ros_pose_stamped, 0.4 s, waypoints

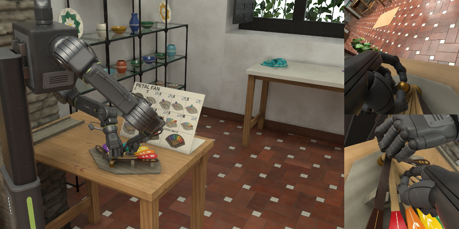R 343 -135 885, -1 1 -100, -56 83 1, 0, tips 27 66 79, 24 92 102, 4 34 54, -8 31 49, -19 32 45. L 249 -110 888, 0 0 -100, 19 98 0, 2, tips 8 -28 91, 21 -47 92, 5 -38 64, -8 -34 58, -18 -33 51. Base. Camera -358 -1390 1639, 55 76 -36, 81 -58 2
right_pose: {position: {x: 0.3431, y: -0.1353, z: 0.8853}, orientation: {x: 0.290, y: -0.957, z: -0.006, w: 0.002}}
right_gripper: {position: 0.0000}
right_thumb: {thumb_x: 0.0273, thumb_y: 0.0657, thumb_z: 0.0794}
right_index: {index_x: 0.0243, index_y: 0.0922, index_z: 0.1016}
right_middle: {middle_x: 0.0043, middle_y: 0.0339, middle_z: 0.0537}
right_ring: {ring_x: -0.0085, ring_y: 0.0312, ring_z: 0.0495}
right_little: {little_x: -0.0187, little_y: 0.0318, little_z: 0.0455}
left_pose: {position: {x: 0.2492, y: -0.1101, z: 0.8883}, orientation: {x: 0.098, y: 0.995, z: 0.000, w: 0.001}}
left_gripper: {position: 0.0016}
left_thumb: {thumb_x: 0.0080, thumb_y: -0.0280, thumb_z: 0.0907}
left_index: {index_x: 0.0212, index_y: -0.0469, index_z: 0.0915}
left_middle: {middle_x: 0.0055, middle_y: -0.0375, middle_z: 0.0641}
left_ring: {ring_x: -0.0083, ring_y: -0.0337, ring_z: 0.0575}
left_little: {little_x: -0.0179, little_y: -0.0331, little_z: 0.0510}
base: {forward: 0.0000, left: 0.0000, turn_left: 0.000}

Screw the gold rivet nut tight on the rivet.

right_pose: {position: {x: 0.3436, y: -0.1363, z: 0.8834}, orientation: {x: 0.290, y: -0.957, z: -0.002, w: 0.000}}
right_thumb: {thumb_x: 0.0280, thumb_y: 0.0651, thumb_z: 0.0796}
right_index: {index_x: 0.0233, index_y: 0.0889, index_z: 0.1034}
right_middle: {middle_x: 0.0043, middle_y: 0.0338, middle_z: 0.0541}
right_ring: {ring_x: -0.0085, ring_y: 0.0307, ring_z: 0.0500}
right_little: {little_x: -0.0185, little_y: 0.0318, little_z: 0.0454}
left_pose: {position: {x: 0.2494, y: -0.1104, z: 0.8884}, orientation: {x: 0.098, y: 0.995, z: 0.001, w: 0.001}}
left_gripper: {position: 0.0091}
left_thumb: {thumb_x: 0.0104, thumb_y: -0.0237, thumb_z: 0.0901}
left_index: {index_x: 0.0203, index_y: -0.0537, index_z: 0.0915}
left_middle: {middle_x: 0.0055, middle_y: -0.0376, middle_z: 0.0637}
left_ring: {ring_x: -0.0083, ring_y: -0.0338, ring_z: 0.0577}
left_little: {little_x: -0.0175, little_y: -0.0332, little_z: 0.0507}
